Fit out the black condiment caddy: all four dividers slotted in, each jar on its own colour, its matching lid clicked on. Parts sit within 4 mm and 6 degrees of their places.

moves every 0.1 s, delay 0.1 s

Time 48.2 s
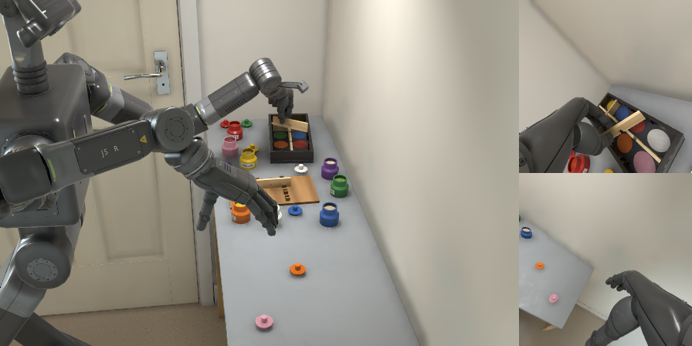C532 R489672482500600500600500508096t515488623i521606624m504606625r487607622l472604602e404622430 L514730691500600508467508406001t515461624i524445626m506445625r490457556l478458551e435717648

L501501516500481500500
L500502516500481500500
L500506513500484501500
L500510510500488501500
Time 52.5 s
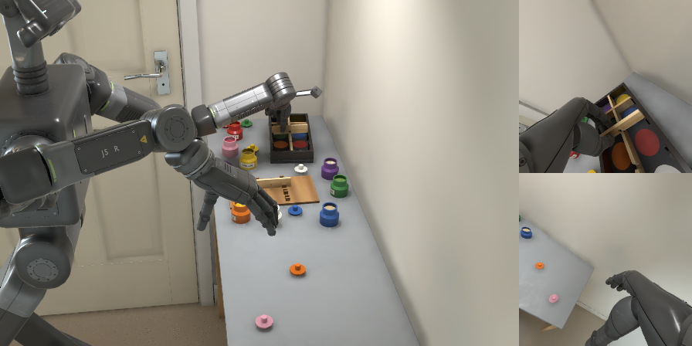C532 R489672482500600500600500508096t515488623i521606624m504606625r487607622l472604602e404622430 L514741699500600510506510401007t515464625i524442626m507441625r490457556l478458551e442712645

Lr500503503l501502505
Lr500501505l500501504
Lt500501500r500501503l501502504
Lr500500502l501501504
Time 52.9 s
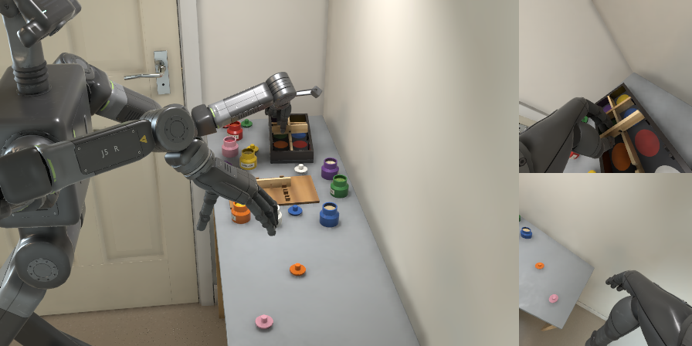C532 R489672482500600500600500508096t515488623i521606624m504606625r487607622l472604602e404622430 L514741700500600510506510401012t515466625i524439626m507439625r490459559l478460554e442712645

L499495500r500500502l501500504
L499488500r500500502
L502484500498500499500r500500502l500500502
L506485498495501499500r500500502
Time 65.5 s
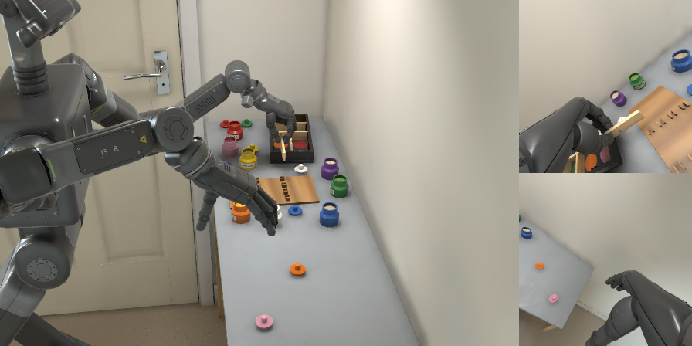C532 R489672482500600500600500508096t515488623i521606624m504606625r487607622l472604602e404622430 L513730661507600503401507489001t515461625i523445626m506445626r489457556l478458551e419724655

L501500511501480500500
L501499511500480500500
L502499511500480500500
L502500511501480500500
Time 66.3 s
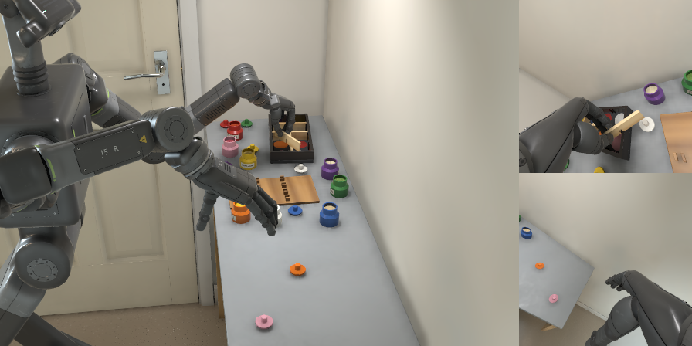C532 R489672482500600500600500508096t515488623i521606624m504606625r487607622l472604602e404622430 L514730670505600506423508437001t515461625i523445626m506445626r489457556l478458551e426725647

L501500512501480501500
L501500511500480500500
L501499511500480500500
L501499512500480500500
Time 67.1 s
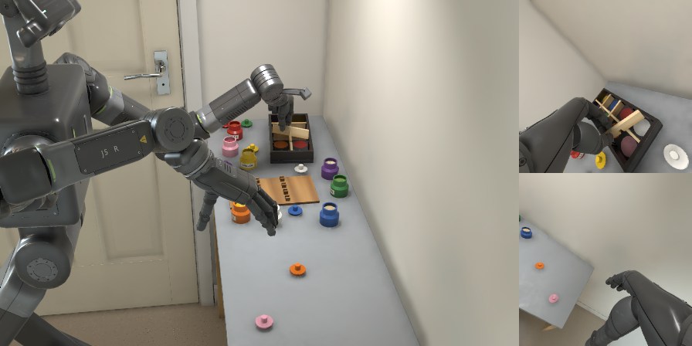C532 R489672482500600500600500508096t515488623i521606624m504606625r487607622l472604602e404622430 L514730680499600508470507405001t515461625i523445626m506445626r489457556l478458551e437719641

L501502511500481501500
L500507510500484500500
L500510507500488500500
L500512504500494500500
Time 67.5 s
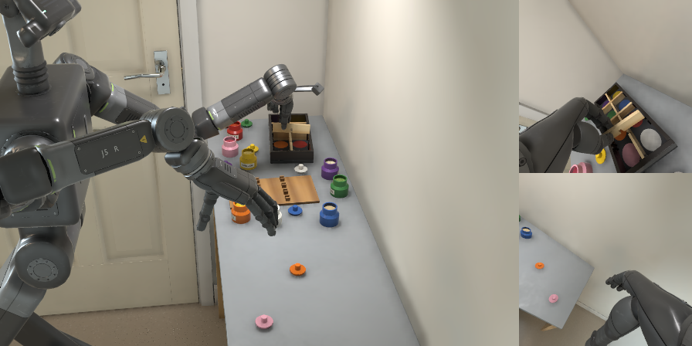C532 R489672482500600500600500508096t515488623i521606624m504606625r487607622l472604602e404622430 L515731684497600508496507400001t515461625i523445626m506445626r489457556l478458551e443714639

L500510502500498500500
L499507501
hold
hold
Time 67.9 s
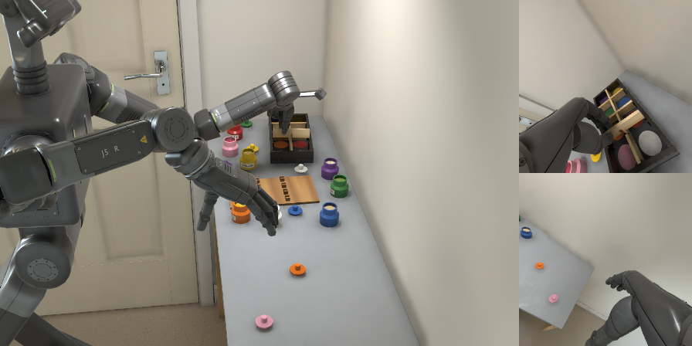C532 R489672482500600500600500508096t515488623i521606624m504606625r487607622l472604602e404622430 L515736685496600507502507400001t515461625i523445626m506445626r489457556l478458551e444713638

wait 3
L499501500501500501500
L499504500502500503500
L499506500
L500506500
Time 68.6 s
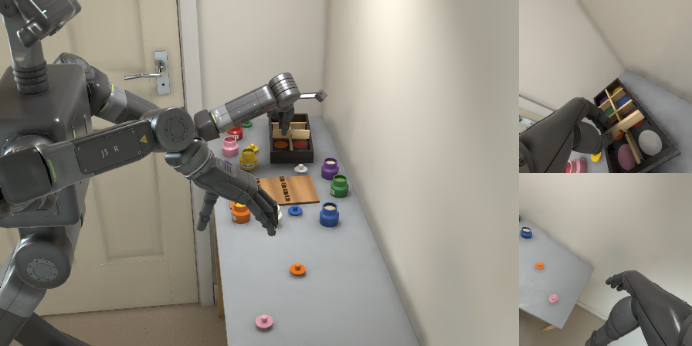C532 R489672482500600500600500508096t515488623i521606624m504606625r487607622l472604602e404622430 L515737685494599509502509400001t515461625i523445626m506445626r489457556l478458551e444713638

L500505500
hold
L498503500500500496500
L497505500500500493500
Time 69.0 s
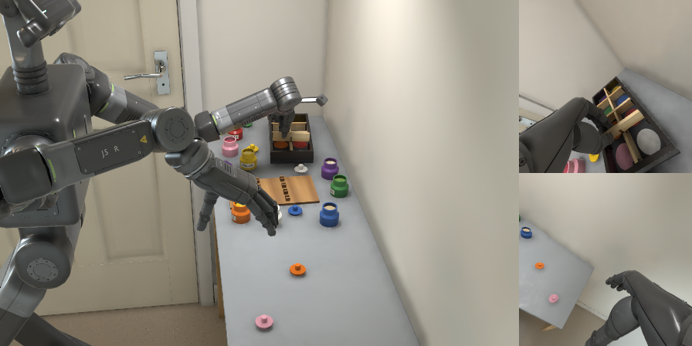C532 R489672482500600500600500508096t515488623i521606624m504606625r487607622l472604602e404622430 L515739685493599509502509400001t515461625i523445626m506445626r489457556l478458551e444714638

hold
hold
L499500500
hold
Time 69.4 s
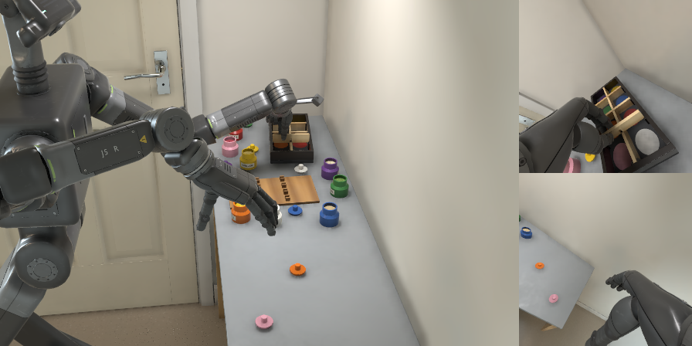C532 R489672482500600500600500508096t515488623i521606624m504606625r487607622l472604602e404622430 L515740685500600509502509400001t515461625i523445626m506445626r489457556l478458551e441717638

hold
L499500501
hold
hold
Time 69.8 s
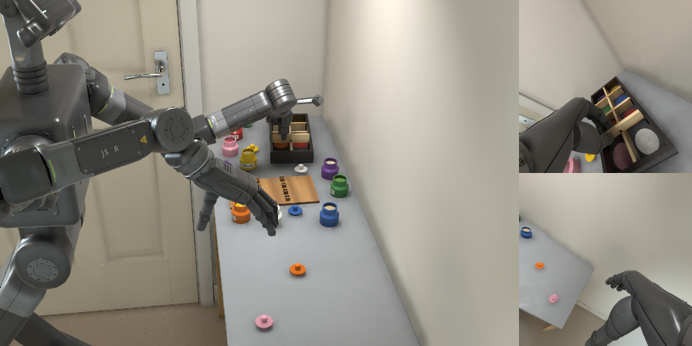C532 R489672482500600500600500508096t515488623i521606624m504606625r487607622l472604602e404622430 L515740685500600510502510400001t515461625i523445626m506445626r489457556l478458551e441717638

Lt500494498i500503499m500504498
Lt499500500i500501500m500501500
Lt500501500i500499500m500499500
Lt500501500i500498500m500498500
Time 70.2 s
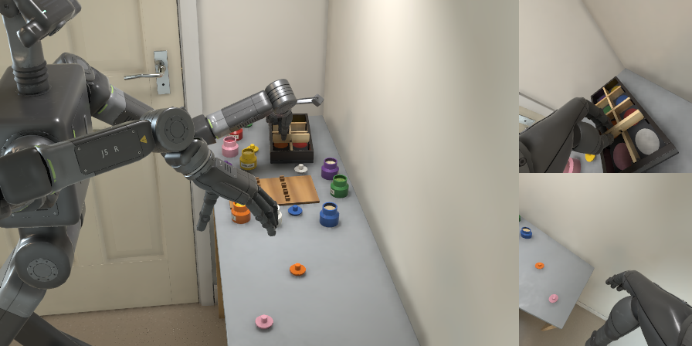C532 R489672482500600500600500508096t515488623i521606624m504606625r487607622l472604602e404622430 L515740685499600509502510400003t515462625i524444626m507445626r489457556l478458551e441717638

Lt500501500i500497500m500497500
Lt500502500i500497500m500497500
Lt500504500i500497500m500496500r500500503l501501503
Lr500501504
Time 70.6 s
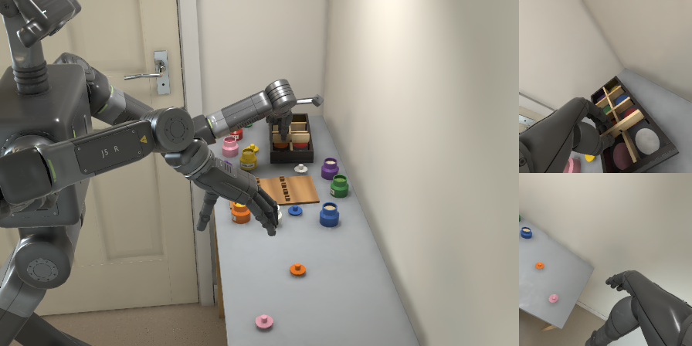C532 R489672482500600500600500508096t515488623i521606624m504606625r487607622l472604602e404622430 L514740685499600509502509400008t515464625i524441626m507442626r489457556l478458551e441717638

Lr500502507l501502506
Ll500501503
Lr500499503l500500503
Lr500500502l500500502
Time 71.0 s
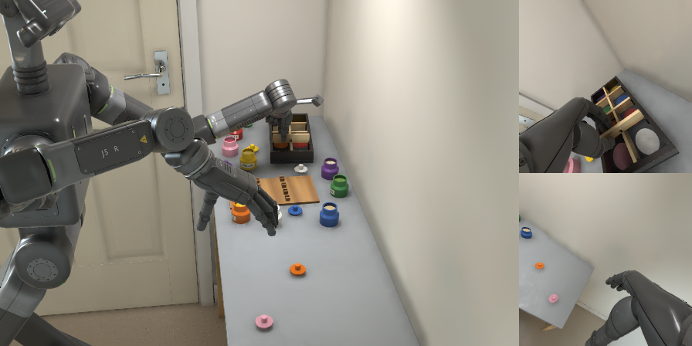C532 R489672482500600500600500508096t515488623i521606624m504606625r487607622l472604602e404622430 L514740685499600509502509400013t515467625i524440626m507439626r490459563l478461556e441717638

L500495500r500500502
L500486500r500501502l501500501
L503483499497500499500l501500501
L509488497491500499500
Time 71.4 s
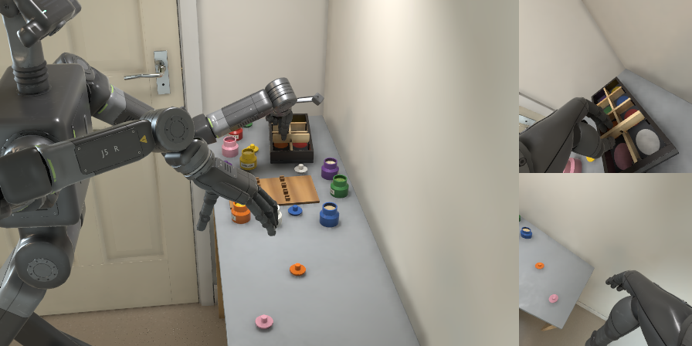C532 R489672482500600500600500508096t515488623i521606624m504606625r487607622l472604602e404622430 L515738685499600509502509400013t515467625i524440626m507439626r490459565l478460558e442716638

L512495495487500500500
L513500495487500500500
L509505496491500500500
L504510499
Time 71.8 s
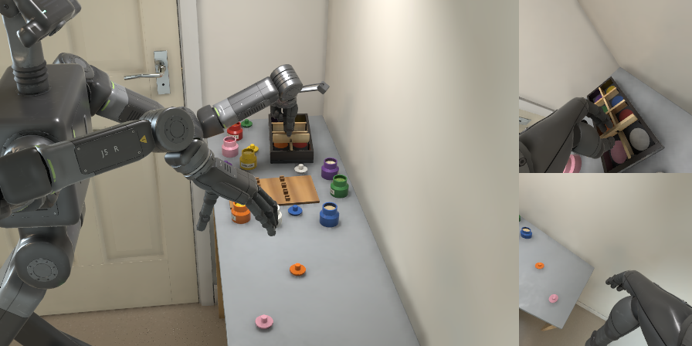C532 R489672482500600500600500508096t515488623i521606624m504606625r487607622l472604602e404622430 L519735683500600495502495400013t515467625i524440626m507439626r490460566l479461559e447710638

L500513500
L499515501i500499500
L499515501t500500499
L499515501
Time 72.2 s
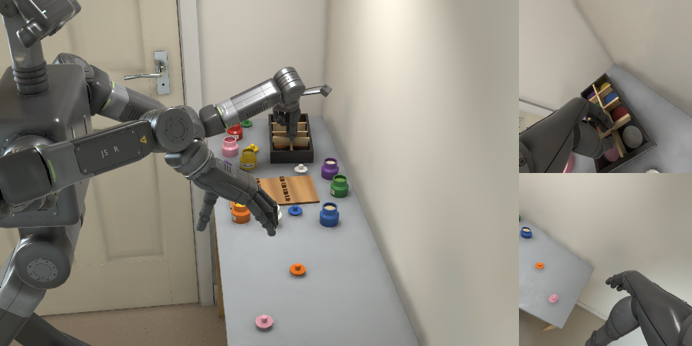C532 R489672482500600500600500508096t515488623i521606624m504606625r487607622l472604602e404622430 L520740682500600492502492400012t515467625i524440625m507440625r490460566l479461559e448709637

L499513501
Li500498500
L498507500499500500500m500499500
Li501496501
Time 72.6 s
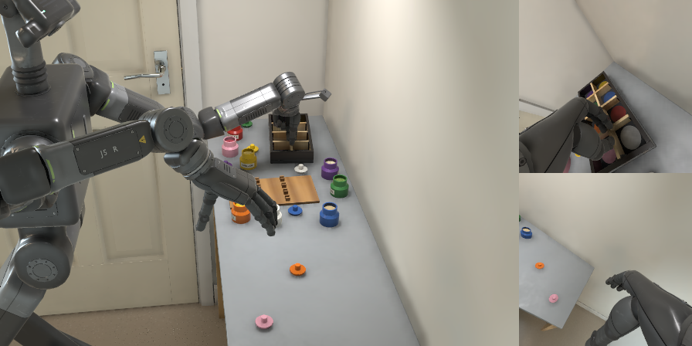C532 R489672482500600500600500508096t515488623i521606624m504606625r487607622l472604602e404622430 L521742682501600492502492400011t515467624i523441624m506440625r490460566l479461559e447710637

Lm500498501
L499504500t500502500i501493502m499495501
L499499501
L499492501i501492502m500495501
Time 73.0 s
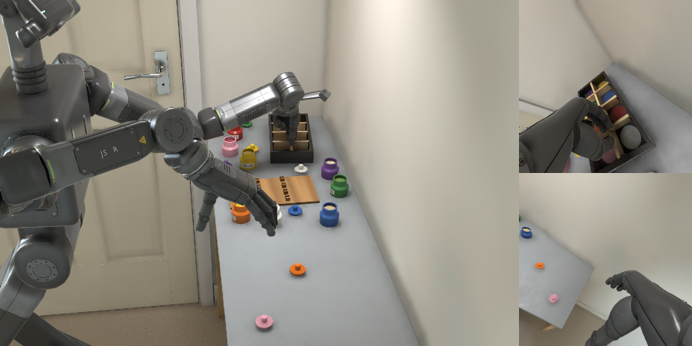C532 R489672482500600500600500508096t515488623i521606624m504606625r487607622l472604602e404622430 L520742682501600492502492400013t515468624i523440624m506440625r490460566l479461559e447710637

L499484502
L495479502500503500500t500506500i500494500m500495500
L486480502501507500500t500512500i499492499m500490500
L475486502501512500500t500513500i499491499m500489500
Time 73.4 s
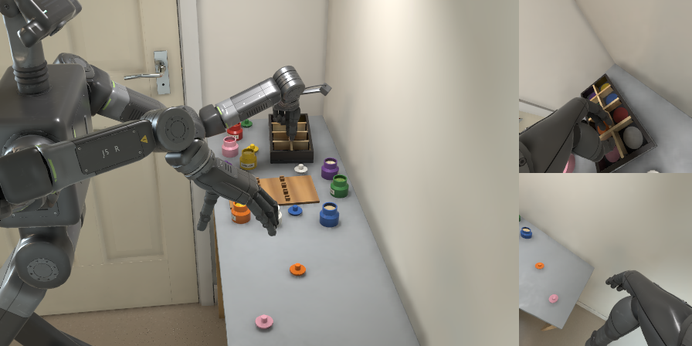C532 R489672482500600500600500508096t515488623i521606624m504606625r487607622l472604602e404622430 L520737682501600491501491400022t515470624i524432626m506434625r490460566l479461559e447709638

L467491502502516500500e469528513
L463496502502518500500e463529515
L463499502502518500500
L463500502501518499500
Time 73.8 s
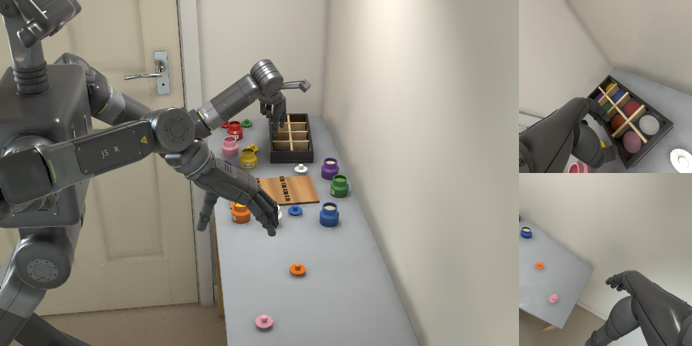C532 R489672482500600500600500509096t515488623i521606624m504606625r487607622l472604602e404622430 L508733683499600494480494402044t515483624i523423625m506423626r490460566l479461559e436720642

L463500502501519499500
L463499502502519500500
L463499502502518500500
L464500502501518499500
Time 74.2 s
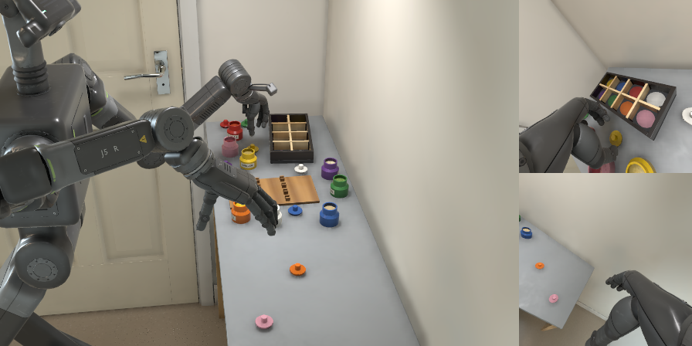C532 R489672482500600500600500508096t515488623i521606624m504606625r487607622l472604602e404622430 L493733683499600497455497411045t515483624i523423625m506423626r490460566l479461559e419728646

L465501503501518499500
L469503502501516499500
L476505502501512499500
L485507501500507500500
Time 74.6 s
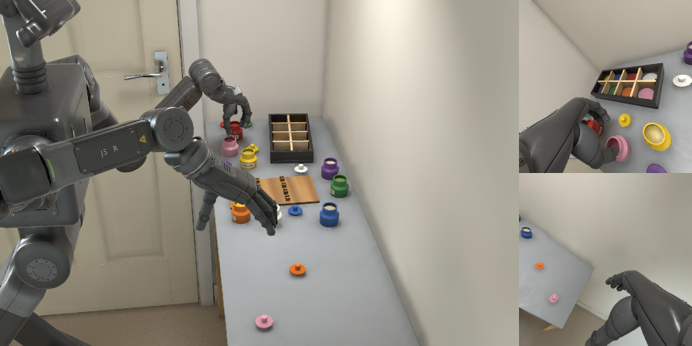C532 R489672482500600500600500508096t515488623i521606624m504606625r487607622l472604602e404622430 L478734684500600499434500425045t515483624i523423625m506423626r490460566l479461559e403733649

L494509500
L499508500
L501505500500500500500
hold
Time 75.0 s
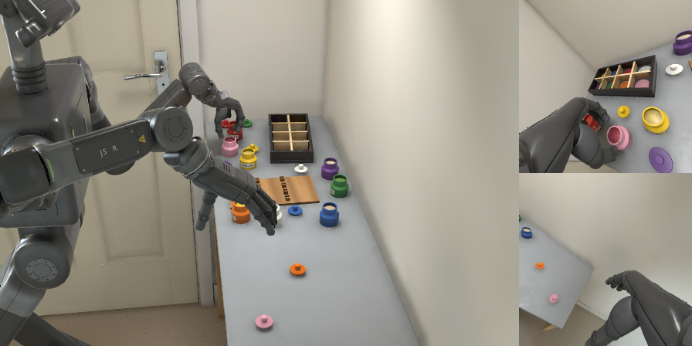C532 R489672482500600500600500508096t515488623i521606624m504606625r487607622l472604602e404622430 L474737684500600499429500429045t515483624i523423625m506423626r490460566l479461559e397735649

hold
hold
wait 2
L502500500
hold
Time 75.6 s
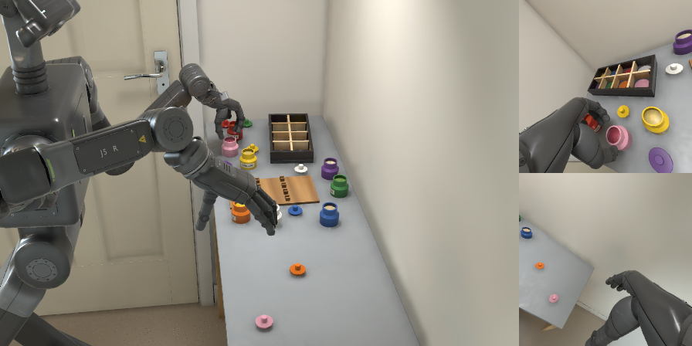C532 R489672482500600500600500508096t515488623i521606624m504606625r487607622l472604602e404622430 L474738684500600500429500429045t515483624i523423625m506423626r490460566l479461559e396735649

hold
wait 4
L501505501
L501510501
L500514500
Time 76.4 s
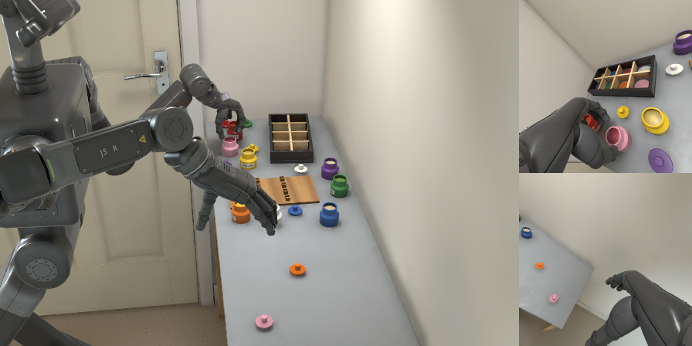C532 R489672482500600500600500508096t515488623i521606624m504606625r487607622l472604602e404622430 L475738684501600500429500429045t515483624i523423625m506423626r490460566l479461559e397735648

L500515500t500497500i500502500m500503499
L500513500t500495500i500505500m500505499
L501509500m500505500
Lt500496500i500504500m500504500
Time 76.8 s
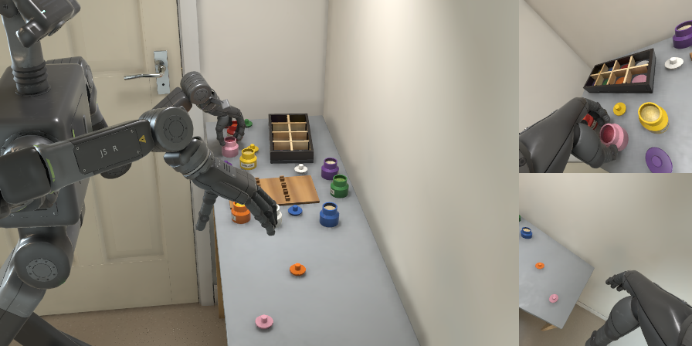C532 R489672482500600500600500508096t515488623i521606624m504606625r487607622l472604602e404622430 L475744684500600500429500429040t515481624i523425625m506426625r490460566l479461559e394736646

Lt500497500i500504500m500504500
L500500501t500502500i500504500m500501500
Li500504500m500499500
Lt501497500i500501500m500501500
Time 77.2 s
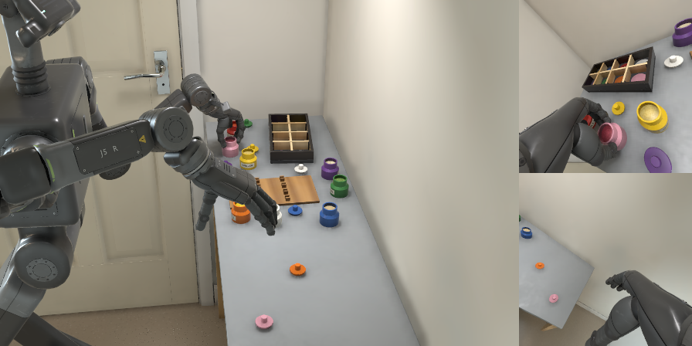C532 R489672482500600500600500508096t515488623i521606624m504606625r487607622l472604602e404622430 L475745684500600500429500429034t515479624i523430625m506429625r490460566l479461559e394737646

Lt501489499i500503499m500505499r500500498l500500499
Lt501488498i500503499r500500497l501500497
Lt500492499i499504499
Lt500490498i499506499m500505498r500500497l501499498
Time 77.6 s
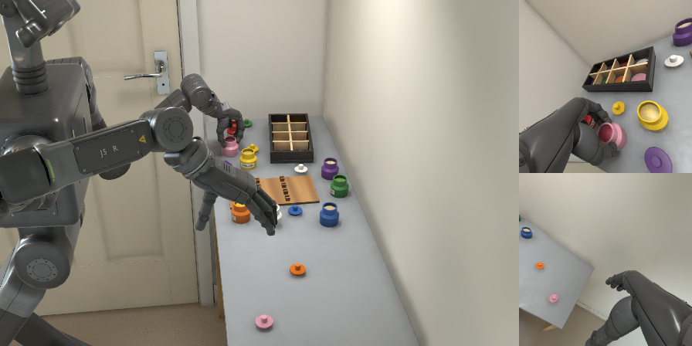C532 R489672482500600500600500508096t515488623i521606624m504606625r487607622l472604602e404622430 L475745684500600500429500429032t515477624i524431625m506430625r490460564l479461558e394737646

L500497500t501489498m500506498r500500497l500500498
L500493500t501487497i499508498m500507498l500500498
L501487500t501486497m500507498r500500497l500500498
L501481500l500499498
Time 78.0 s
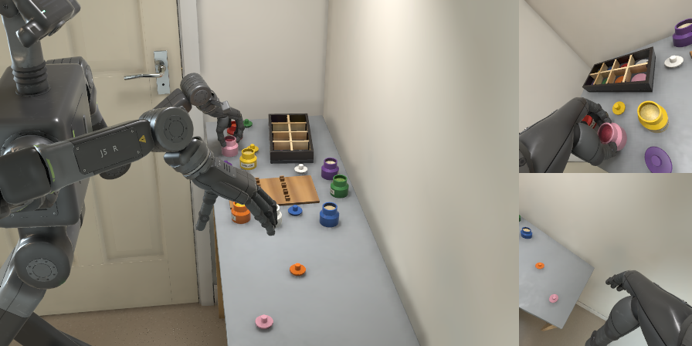C532 R489672482500600500600500508096t515488623i521606624m504606625r487607622l472604602e404622430 L475744684500600500429500429031t515477624i523431625m506430625r490460561l479460555e394736646

L501473500t501485497m500507498r500499497l500499498
L505467500t501483496i499508498m500508498l500499498
L521468497t501481496i499509498m500509498r500499498
L539476493500500501500t501481495m500509497r500499499l500499499
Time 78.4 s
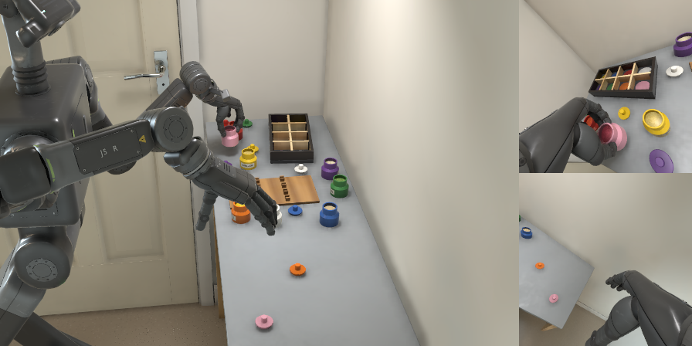C532 R489672482500600500600500508096t515488623i521606624m504606625r487607622l472604602e404622430 L475734684501600500430500429031t515477624i523432625m506431625r490459558l478459552e399734650

L552485491500499501500
L555494490r500499499
L554499490
L551501491500499499500
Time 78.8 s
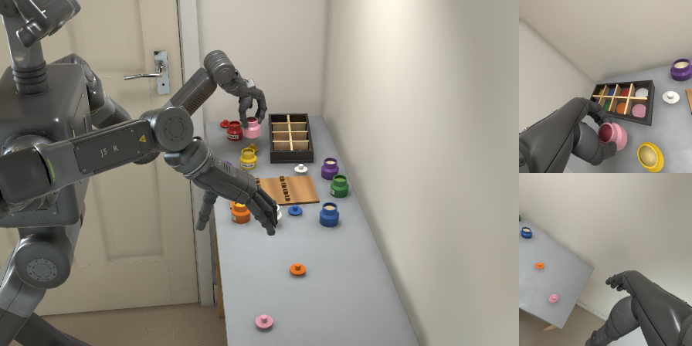C532 R489672482500600500600500508096t515488623i521606624m504606625r487607622l472604602e404622430 L494727681499600500430499428030t515477624i524432625m506430625r490458556l478458551e417727651

L542503492
L531506494
L517508496
L506509499
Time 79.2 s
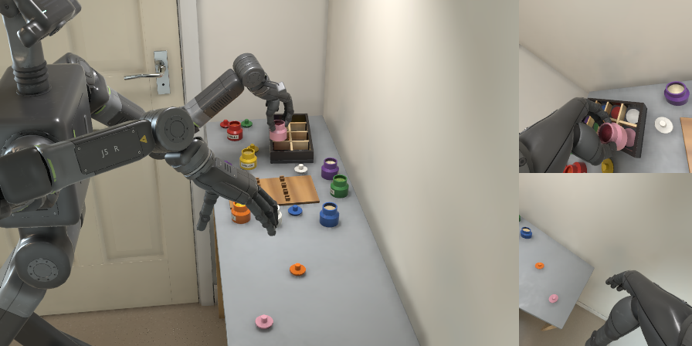C532 R489672482500600500600500508096t515488623i521606624m504606625r487607622l472604602e404622430 L512729678499600499431499428030t515477624i524432625m506430625r490458556l478458551e430721648

L500506500
hold
hold
hold
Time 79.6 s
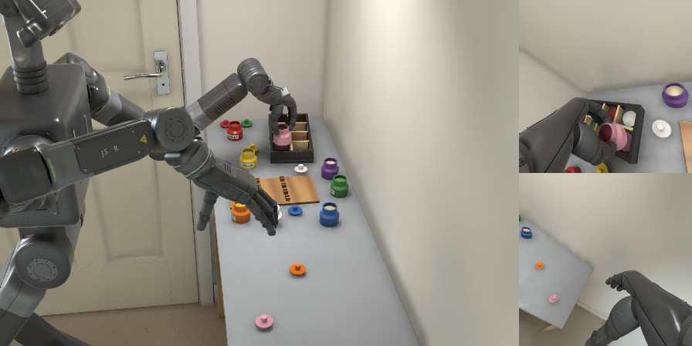C532 R489672482500600500600500508096t515488623i521606624m504606625r487607622l472604602e404622430 L514731678500600500431500428030t515477624i524432625m506430625r490458556l478458551e430722647

hold
hold
L499499501
hold
hold
L499499500
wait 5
L500505499501500501500
L500511499
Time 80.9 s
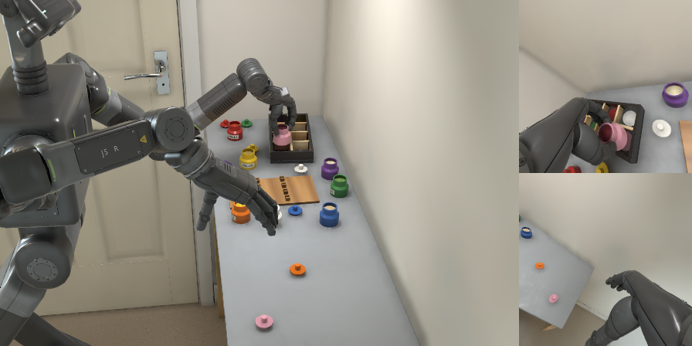C532 R489672482500600500600500508096t515488623i521606624m504606625r487607622l472604602e404622430 L513731678500600500431500428030t515477624i524432625m506430625r490458556l478458551e430722647

L499514499501500501500
L499513500
L500513500
L500513500
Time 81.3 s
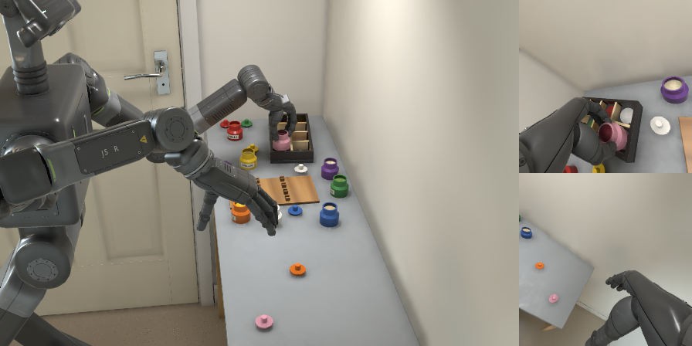C532 R489672482500600500600500508096t515488623i521606624m504606625r487607622l472604602e404622430 L513737678499600501431500428030t515477624i524432625m506430625r490458556l478458551e428724646

L499511500
L499508500
L500503501
hold
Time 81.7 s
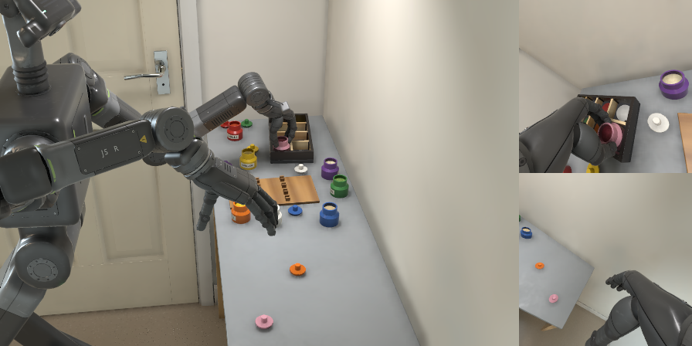C532 R489672482500600500600500508096t515488623i521606624m504606625r487607622l472604602e404622430 L513741677499600501431500428030t515477624i524432625m506430625r490458556l478458551e426725645

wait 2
Lt500491498i499505499m500505498
Lt500499500i500501500m500501500
Lt500501500i500499500m500499500
Lt500501500i500498500m500498500
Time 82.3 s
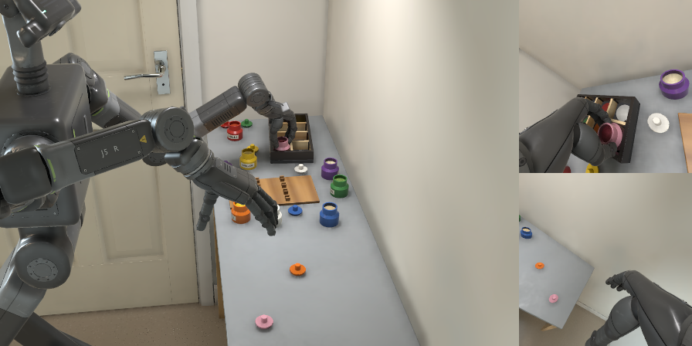C532 R489672482500600500600500508096t515488623i521606624m504606625r487607622l472604602e404622430 L513742678499600501431500428032t515478624i524431625m506430625r490458556l478458551e426725645

Lt500501500i500497500m500498500
Lt500502500i500497500m500497500
Lt500503500i500497500m500497500
Lt500502500r500501502l500501501
Li500498500r500503503l501502505
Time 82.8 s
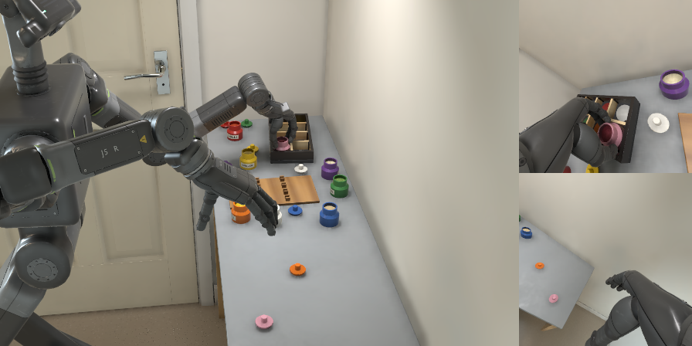C532 R489672482500600500600500508096t515488623i521606624m504606625r487607622l472604602e404622430 L513742678499600501431500428040t514481624i524427625m506426625r490458556l478458551e426725645

Lr500501506l500501503
Lr500500504l501502503
L499499500r500500503l501502503
Lr500500502
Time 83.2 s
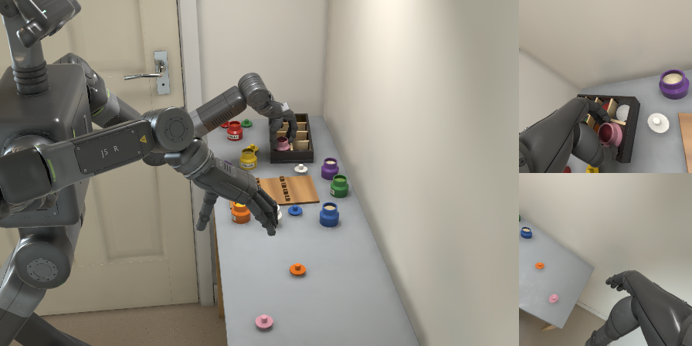C532 R489672482500600500600500508096t515488623i521606624m504606625r487607622l472604602e404622430 L513742678499600501431500428041t514482624i524425625m506425625r490460562l479461556e426725645

L500498500r500500502
L500497500r500500502l500500502
L500494500r500500502
L499490501r500500502
L500486501l500499501
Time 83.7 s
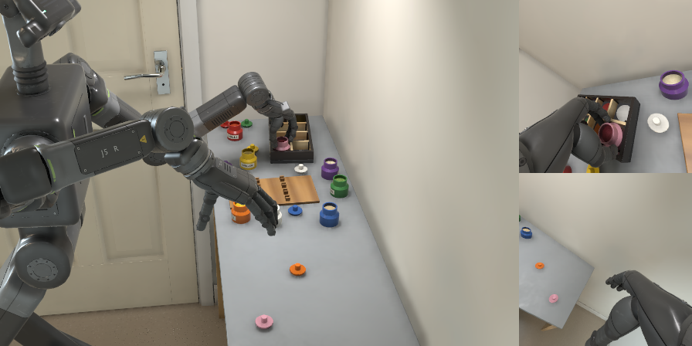C532 R489672482500600500600500508096t515488623i521606624m504606625r487607622l472604602e404622430 L513741677499600501431500428041t514482624i524425625m506425625r490460565l479462559e427725645

L498482496500502500500t501502500i500497500m500497500
L495478488500505500500e500497504
L490480477500509500500i500498500m500498500
L485487464500515500500t500501500
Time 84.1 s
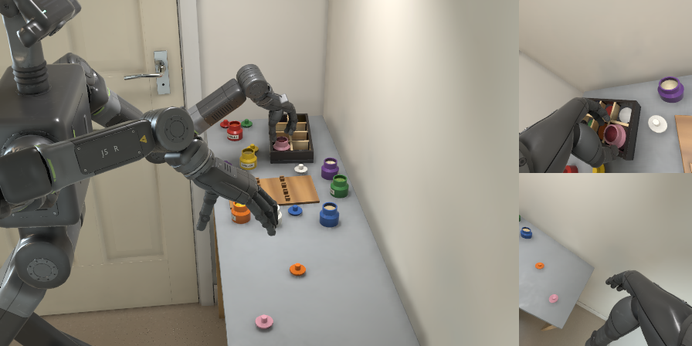C532 R489672482500600500600500508096t515488623i521606624m504606625r487607622l472604602e404622430 L512734675499600501429500430045t515483624i524423625m506423625r490460566l479461560e428723646

L482495455499518500500
L482498453499519500500
L482499452499519500500
L482499453500519500500
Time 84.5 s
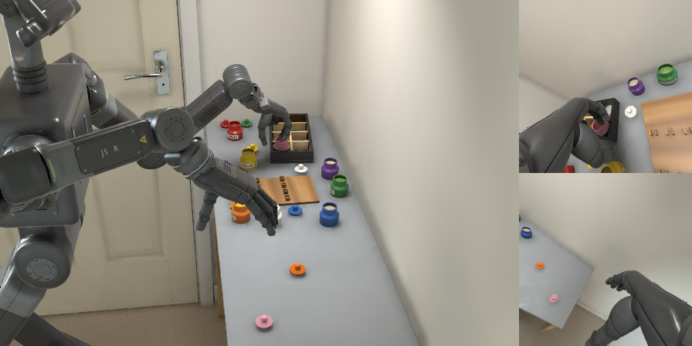C532 R489672482500600500600500508096t515488623i521606624m504606625r487607622l472604602e404622430 L506730659500600501414500448046t515484624i524423625m506423625r490460566l479461560e422728644

L481500453500520500500
L482500453499520500500
L482500453499519501500
L482500453499519501500
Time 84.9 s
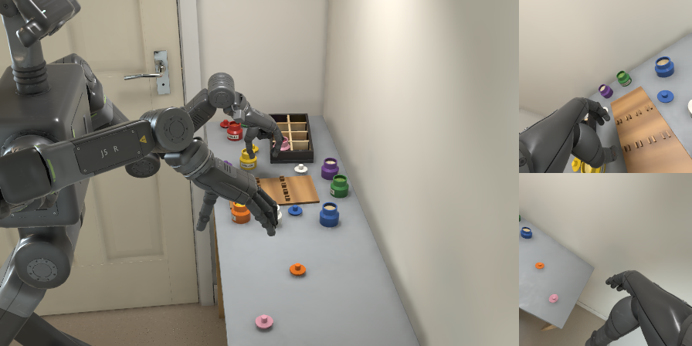C532 R489672482500600500600500508096t515488623i521606624m504606625r487607622l472604602e404622430 L499730639500600502403501474046t515484624i524423625m506423625r490460566l479461560e417732641

L482500453499519500500
L482500454499519500500
L482501454499519500500
L483503455499519501500
